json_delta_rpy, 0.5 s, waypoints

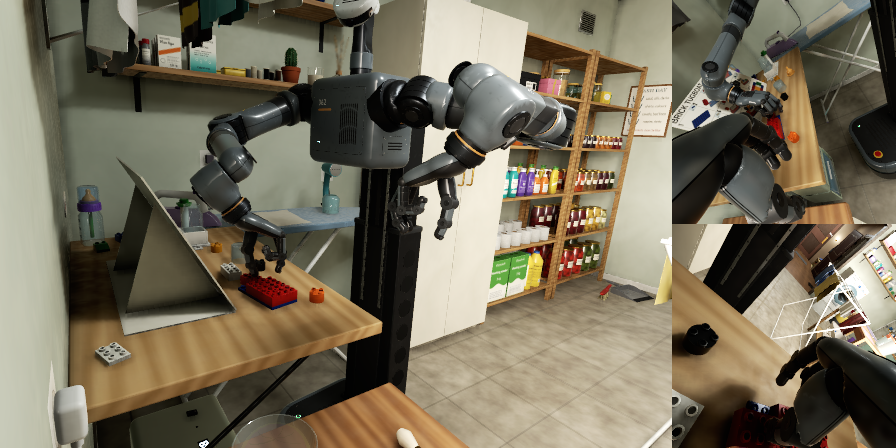R 428 135 43, 1 16 -99, -97 26 3, 24, tips 16 19 123, 26 74 125, 6 44 75, -13 41 66. L 314 458 195, 1 0 -100, -24 97 0, 43, tips 17 -17 124, 26 -76 125, 6 -76 125, -13 -41 67. Base. Camera 854 854 347, -64 -74 -23, -76 65 5

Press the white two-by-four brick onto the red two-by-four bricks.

{"right": {"position": {"x": 0.3, "y": 0.4, "z": 13.8}, "rotation": {"roll": 0.2, "pitch": 0.8, "yaw": 0.1}, "thumb": {"thumb_x": 0.7, "thumb_y": -0.3, "thumb_z": 0.5}, "index": {"index_x": -0.3, "index_y": 0.4, "index_z": 0.0}, "middle": {"middle_x": 0.0, "middle_y": 0.3, "middle_z": -0.1}, "ring": {"ring_x": 0.0, "ring_y": -0.4, "ring_z": -0.4}}, "left": {"position": {"x": 0.8, "y": 0.3, "z": 0.1}, "thumb": {"thumb_x": 0.0, "thumb_y": 0.5, "thumb_z": 0.0}, "index": {"index_x": 0.2, "index_y": 0.5, "index_z": 0.0}, "middle": {"middle_x": 0.0, "middle_y": 0.3, "middle_z": 0.0}, "ring": {"ring_x": -0.2, "ring_y": 0.0, "ring_z": 0.1}}}
